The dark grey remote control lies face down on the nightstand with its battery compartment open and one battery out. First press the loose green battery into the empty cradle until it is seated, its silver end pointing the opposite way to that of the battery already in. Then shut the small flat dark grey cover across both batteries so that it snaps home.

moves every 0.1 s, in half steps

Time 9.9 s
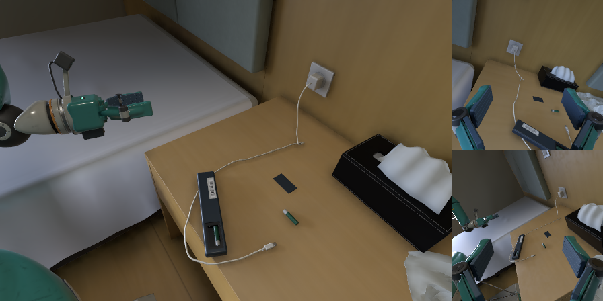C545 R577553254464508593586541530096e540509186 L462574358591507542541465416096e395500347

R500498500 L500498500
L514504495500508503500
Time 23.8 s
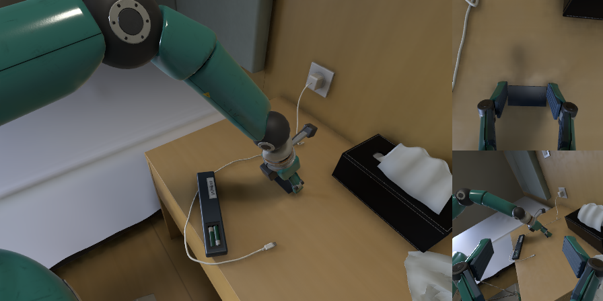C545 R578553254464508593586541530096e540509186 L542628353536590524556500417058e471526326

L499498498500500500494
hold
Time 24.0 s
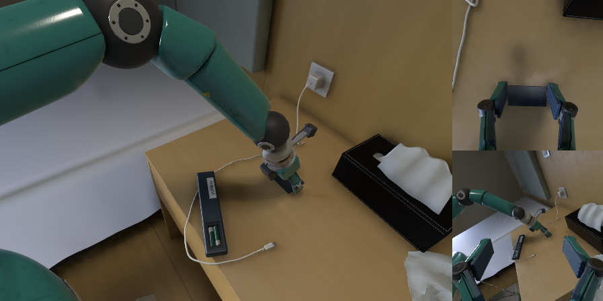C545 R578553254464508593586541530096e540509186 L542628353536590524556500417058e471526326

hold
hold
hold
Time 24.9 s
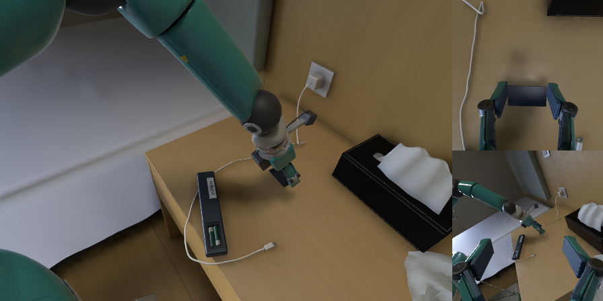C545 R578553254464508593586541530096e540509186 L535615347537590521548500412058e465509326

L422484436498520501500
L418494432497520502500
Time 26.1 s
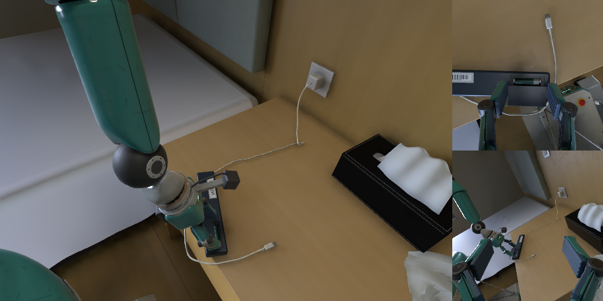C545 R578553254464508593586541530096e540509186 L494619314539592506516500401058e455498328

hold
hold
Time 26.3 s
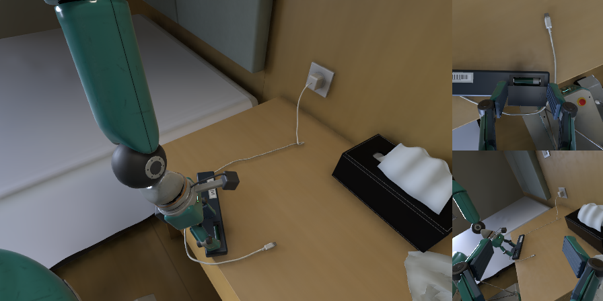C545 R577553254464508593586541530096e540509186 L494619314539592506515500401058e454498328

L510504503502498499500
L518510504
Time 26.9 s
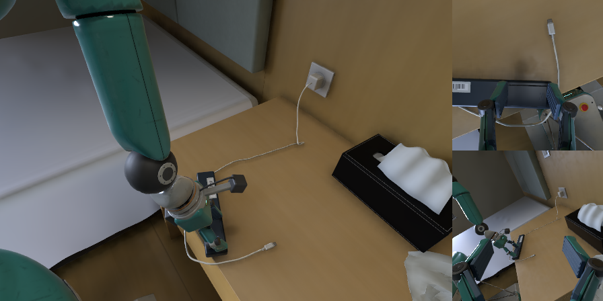C545 R578553254464508593586541530096e540509186 L498623315540591508516501401058e458502328

L500502500502500499506
L500500500500500500500
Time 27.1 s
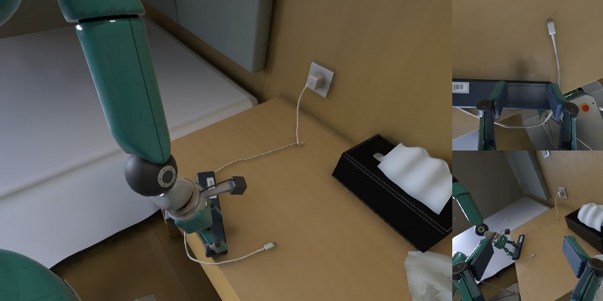C545 R578553254464508593586541530096e540509186 L498623315540591508516502401064e458502328

hold
hold
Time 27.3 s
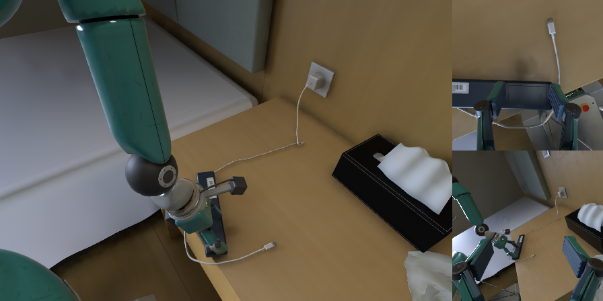C545 R578553254464508593586541530096e540509186 L498623315540591508516502401064e458502328

hold
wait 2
L497490500
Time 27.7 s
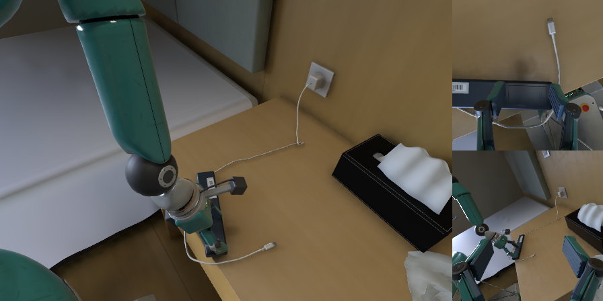C545 R578553254464508593586541530096e540509186 L498623315540591508516502401064e458502328

L496484498500500500460
L497486500500500500460
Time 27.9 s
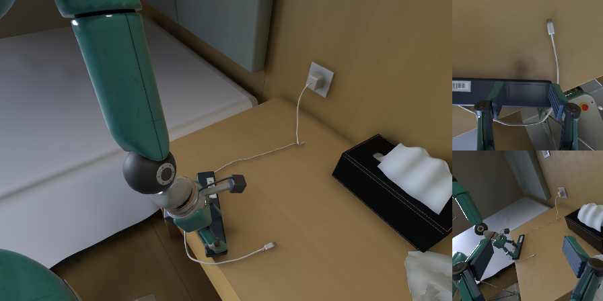C545 R577553254464508593586541530096e540509186 L497622314540591508516502401061e457501328

L500494500500500500460
L500498500500500500460
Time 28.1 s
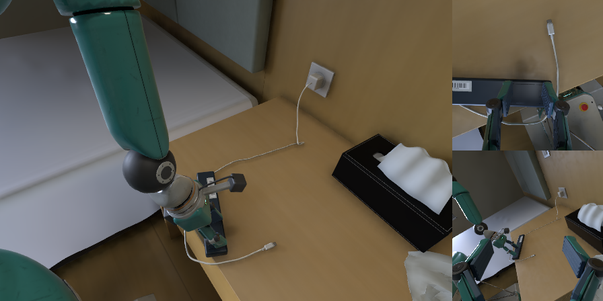C545 R578553254464508593586541530096e540509186 L497622315540591508516501401037e457500328

L499498498500500500460
L499496498500500500470
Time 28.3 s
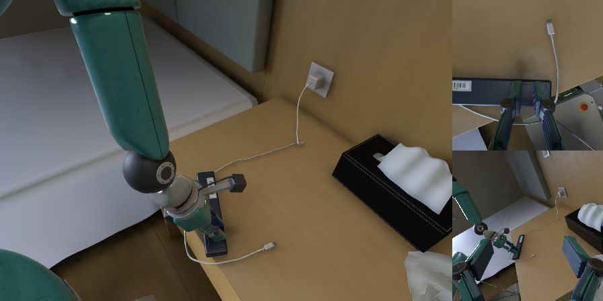C545 R578553254464508593586541530096e540509186 L497622314540591508516501401009e457501328

hold
hold
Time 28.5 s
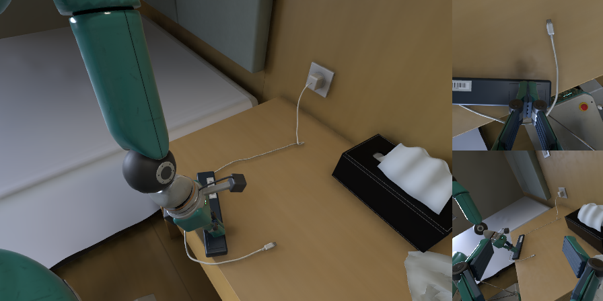C545 R578553254464508593586541530096e540509186 L497621314540591508516501401000e457500328

L500500500
L500504500
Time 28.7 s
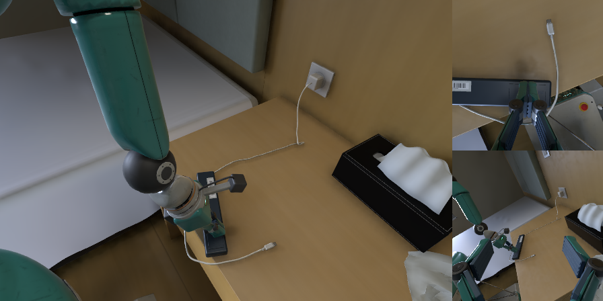C545 R577553254464508593586541530096e540509186 L497622314540591508516501401000e457501328

L500510500
L498512501
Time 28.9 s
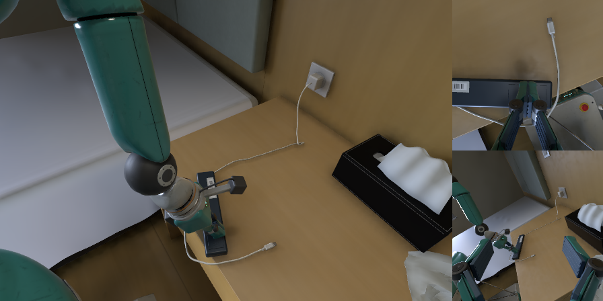C545 R578553254464508593586541530096e540509186 L498623314540591508516501401000e458502328

L498514501
L499518498
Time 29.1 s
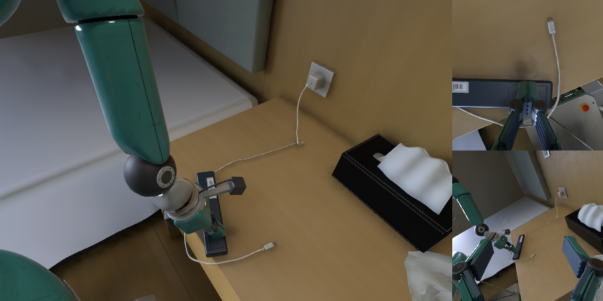C545 R577553254464508593586541530096e540509186 L497623314540591508516502401000e458503329

L499522498
L500522500
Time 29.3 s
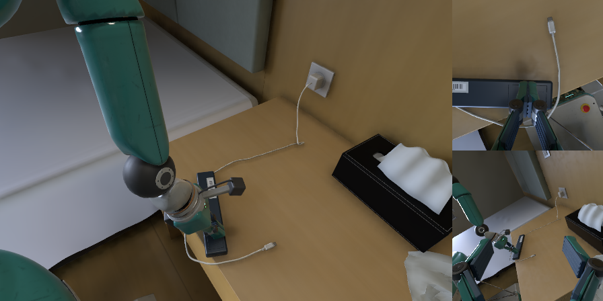C545 R577553253464507593586541530096e540509186 L497624314540591508516502401000e458503329

hold
hold
L500502500
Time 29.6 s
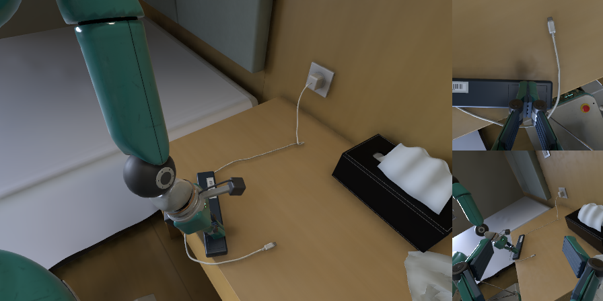C545 R577553254464507593586541530096e540509186 L497623314540591508516502401000e458503329

L497480500498500501540
L492450499500500500540
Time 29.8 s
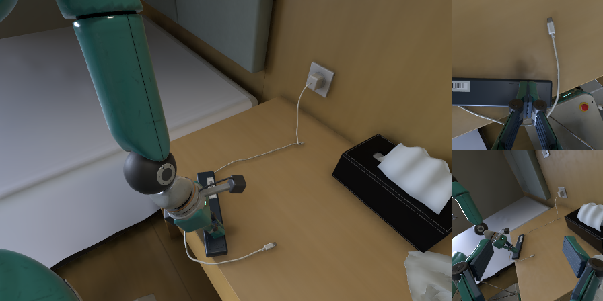C545 R578553254464508593586541530096e540509186 L497621315540591508516501401000e457501328

L482426496502500499540
L471422495500500500540
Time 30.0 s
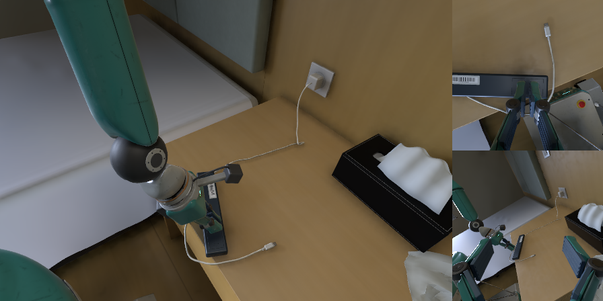C545 R577553254464508593586541530096e540509186 L495613314540591508516502401010e453494326

L465428494500500500540
L468440494500500500540
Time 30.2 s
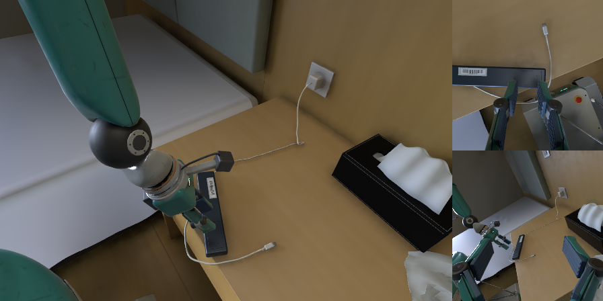C545 R577553254464508593586541530096e540509186 L491605313540591508516502401037e447487324

L474454495500500500540
L486476498500500500540
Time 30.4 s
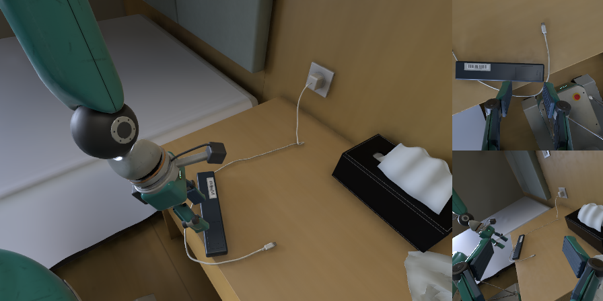C545 R577553254464508593586541530096e540509186 L489601313540591508516502401048e442482323

L496492498500500500540
L500498500500500500540
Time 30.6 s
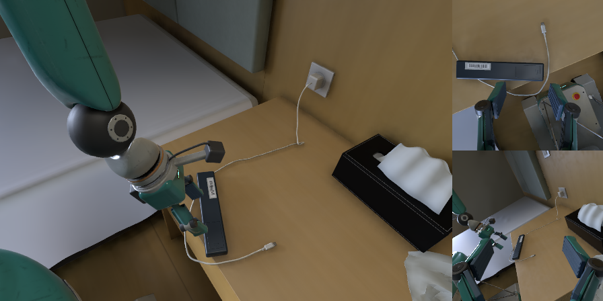C545 R578553254464508593586541530096e540509186 L489601313540591508516502401069e442481322

L500498500500500500534
hold
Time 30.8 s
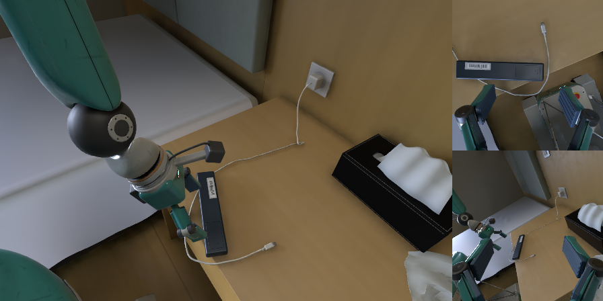C545 R577553254464508593586541530096e540509186 L488601313540591508516502401095e442481322

hold
hold
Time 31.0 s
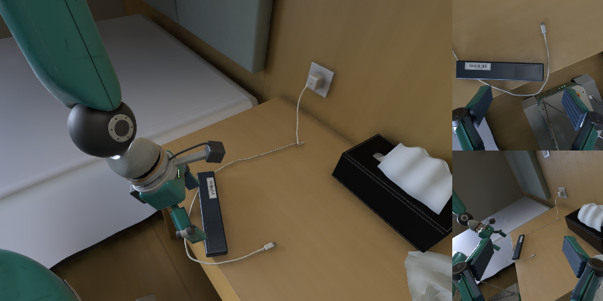C545 R578553254464508593586541530096e540509186 L489601313540591508516502401096e442481322

hold
hold
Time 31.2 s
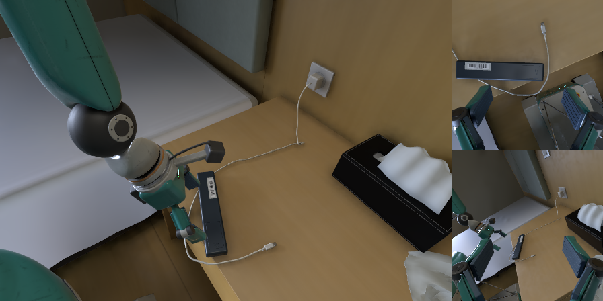C545 R577553254464508593586541530096e540509186 L489601313540591508516502401096e442481322

hold
hold
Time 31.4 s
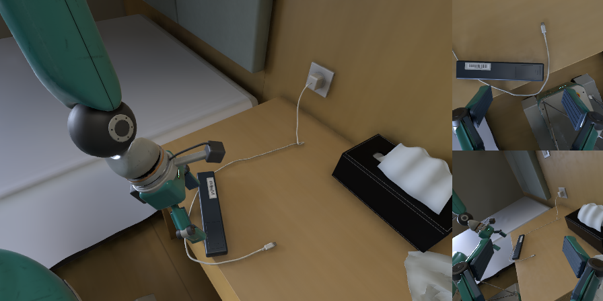C545 R577553254464508593586541530096e540509186 L489601313540591508516502401096e442481322

hold
hold
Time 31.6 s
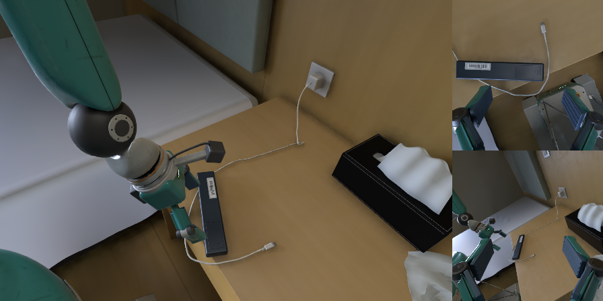C545 R577553254464508593586541530096e540509186 L489601313540591508516502401096e442481322

done
